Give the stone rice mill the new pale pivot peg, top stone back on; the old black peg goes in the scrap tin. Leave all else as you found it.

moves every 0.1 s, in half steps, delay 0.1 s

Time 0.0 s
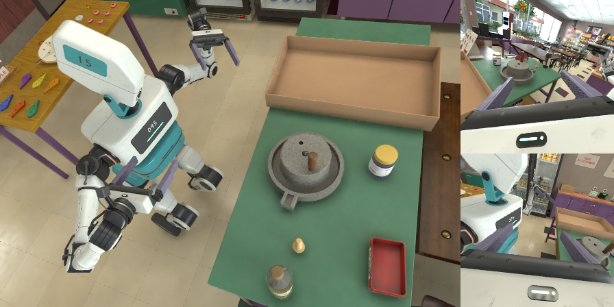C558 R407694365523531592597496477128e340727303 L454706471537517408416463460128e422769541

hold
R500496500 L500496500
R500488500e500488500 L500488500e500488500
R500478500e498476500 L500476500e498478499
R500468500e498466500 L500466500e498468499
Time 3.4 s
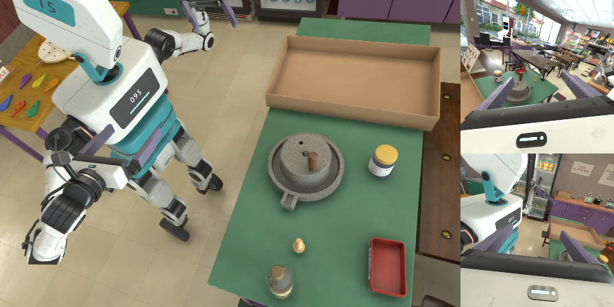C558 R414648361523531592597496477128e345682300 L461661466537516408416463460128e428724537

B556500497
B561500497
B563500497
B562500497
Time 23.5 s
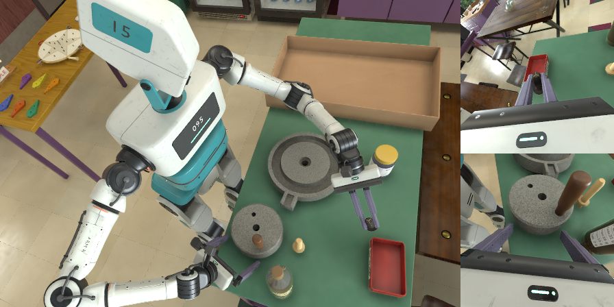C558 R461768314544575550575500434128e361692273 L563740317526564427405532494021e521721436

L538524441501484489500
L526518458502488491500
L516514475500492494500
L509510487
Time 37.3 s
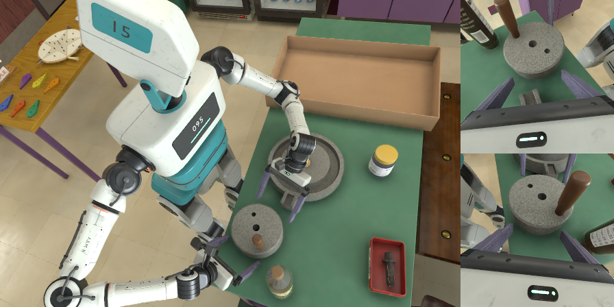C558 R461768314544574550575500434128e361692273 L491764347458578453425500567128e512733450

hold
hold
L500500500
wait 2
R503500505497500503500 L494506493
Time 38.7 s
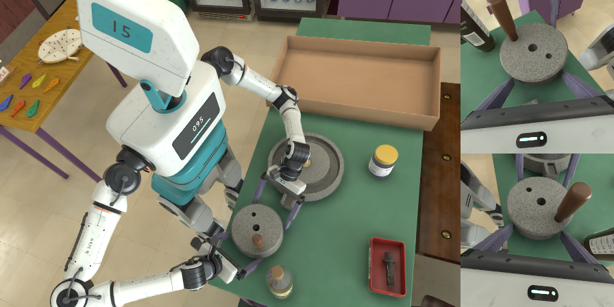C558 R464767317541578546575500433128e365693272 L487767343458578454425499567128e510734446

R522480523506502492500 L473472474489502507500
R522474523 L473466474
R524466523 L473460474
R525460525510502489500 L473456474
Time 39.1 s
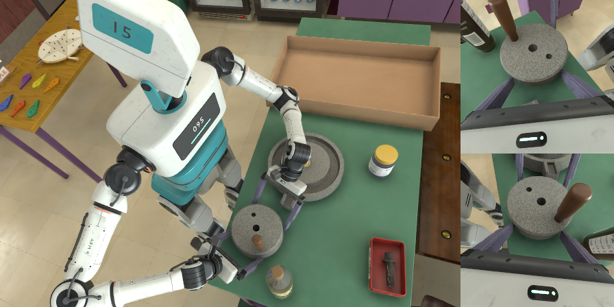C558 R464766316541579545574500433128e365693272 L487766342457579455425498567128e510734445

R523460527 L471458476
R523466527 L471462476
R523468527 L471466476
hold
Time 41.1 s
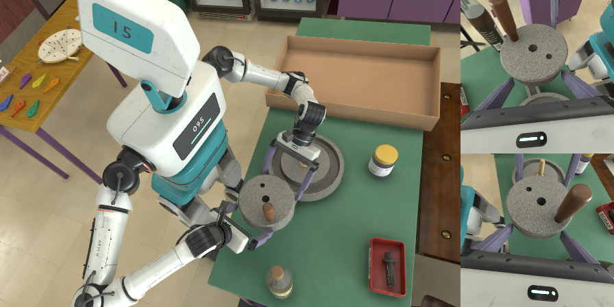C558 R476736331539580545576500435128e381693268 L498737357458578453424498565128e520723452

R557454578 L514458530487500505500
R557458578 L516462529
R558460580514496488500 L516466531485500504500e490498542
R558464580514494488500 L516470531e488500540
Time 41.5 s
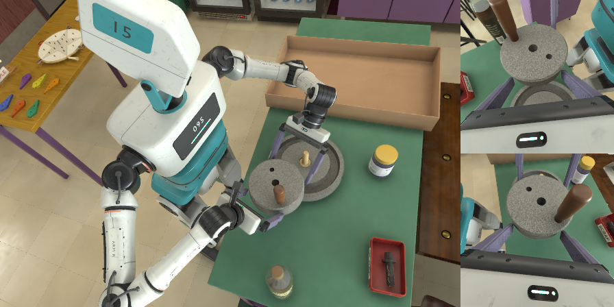C558 R485732342539580546576500435128e397695268 L507732368458578453424498564128e520719462

R558466580 L518474530486500503500
R558470580 L518478529486500503500
R558472580514494490500 L518480529
R558472580 L518480530486500503500
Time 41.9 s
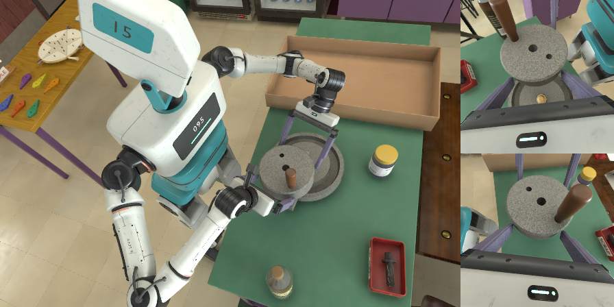C558 R495731353538580547577500437128e413697272 L516731380459578453422498563128e519716471

R556470583514494488500 L520480530485500504500
R556470581 L520482528485500504500
R556470581 L520482528
R554470581514494488500 L519482526
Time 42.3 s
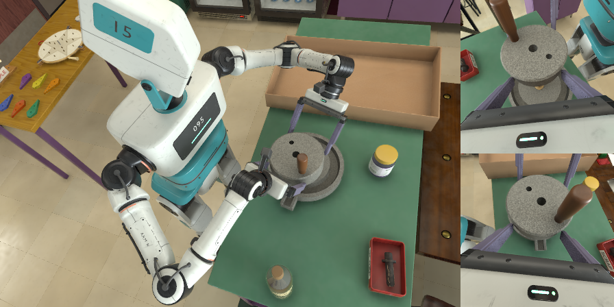C558 R504731364537580547579500438128e428697278 L525731392460577451421498562128e516713481

R548472574 L513484519486500503500
R540474566 L505488513
R533476558 L499490502
R527478551 L495490495
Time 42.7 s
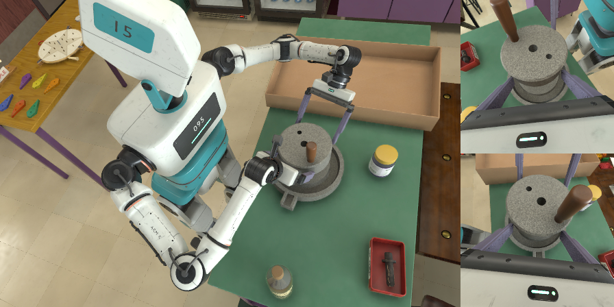C558 R511732374537580547579500439128e439697285 L532732401460577451421498561128e514710487

R524476544 L488490486
R518474537 L485486481
R515470533
L479482476
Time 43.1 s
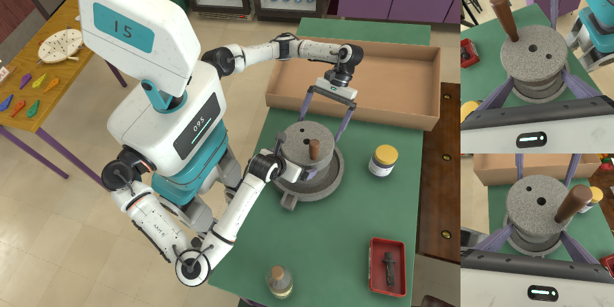C558 R513734376537580547579500439128e441698288 L534733403460577451421498561128e513709488

hold
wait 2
R510476530513496493500 L477490473485502506500
R507484529 L475500473483502506500
R507488529513498493500e501506504 L477502473
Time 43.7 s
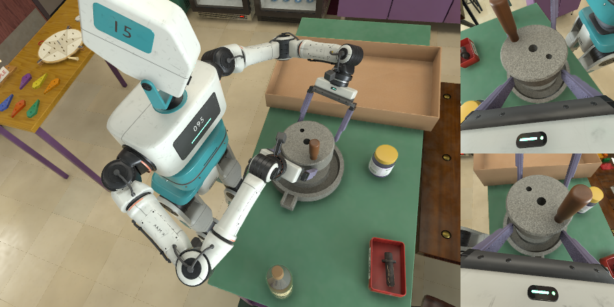C558 R513734376536581547580500439128e442698288 L534734403460577450420498560128e513709488

R510488530512498491500 L477500473
R510490530 L479500474
R510494532 L479504474e490524494
R512502532 L479512474e488526495
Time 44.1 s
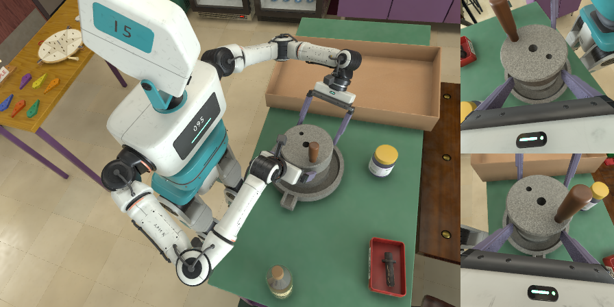C558 R513739376535581546580500439128e441699288 L533739403460576450420498560128e511711489

R512510532 L478520472485502506500
R512512532 L478524472
R512508532 L478520472
R512498532 L478512472
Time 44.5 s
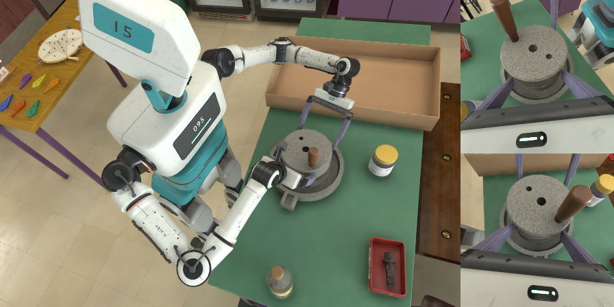C558 R513747376535582546579500439128e440703289 L533747403459576449420497560128e509714489

R512492532 L478504472
R510492530514498490500 L479504476488502503500
R507494527513498493500 L480506478490502502500
R506488525 L480498478
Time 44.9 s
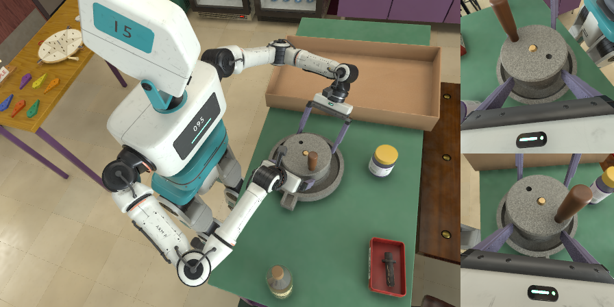C558 R513753376535581546579500439128e438706289 L533753403459576450420497561128e508716489

hold
hold
R501490512 L491498490494502500500
R494494500509500494500 L502496501495502497500
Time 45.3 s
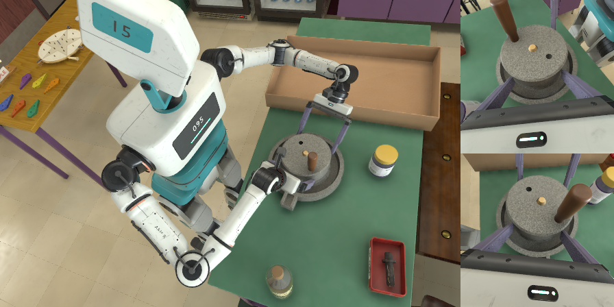C558 R513753376536580547579500439128e438707289 L533753403459576449421497561128e508716489

R484494486 L514492515499502496500
R476492471505500497500 L524486529501500496500
R474476463507500496500 L530470536498500499500
R469456458509500494500 L533452541493500504500
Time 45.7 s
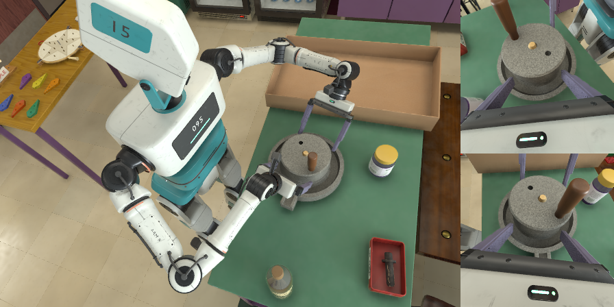C558 R510752372539577550579500439128e432708285 L536752407460577450421499561128e508714490

R466444457509500494500 L534442543491500506500
R467444459509500494500 L531442542491500506500
R475454467507500494500 L525454533493500506500e512468507
R484470479505498497500 L518470520495500503500e510474506
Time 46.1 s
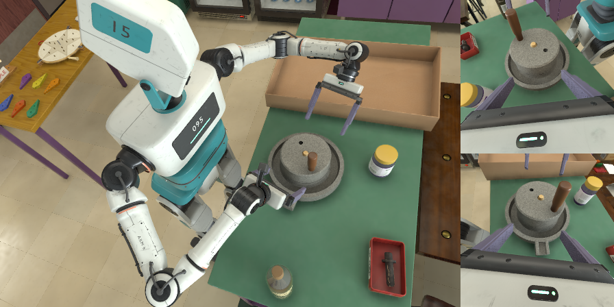C558 R503741363543572555579500438128e419705276 L543740416457572445421500561128e510709492

R494486491 L509486510e504490501
R497496497 Le502498500
hold
hold
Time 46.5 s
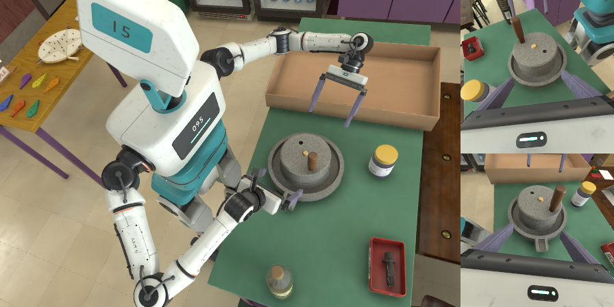C558 R500737360544570557579500439128e414703274 L545736419456570443421500561128e511706493

hold
hold
hold
hold
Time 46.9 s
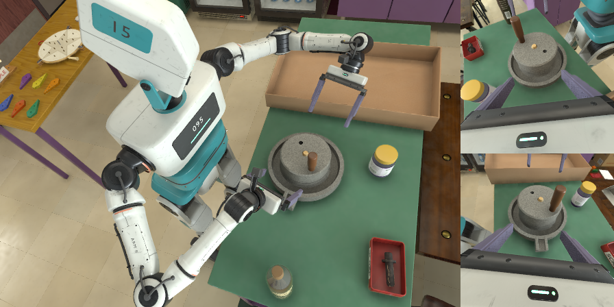C558 R500737360544570557579500439128e414703274 L545736419456570443421500561128e511706493

hold
hold
hold
hold
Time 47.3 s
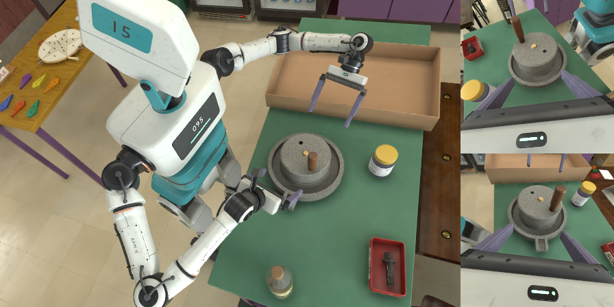C558 R500737360544570557579500439128e414703274 L545736419456570443421500561128e511706493

done
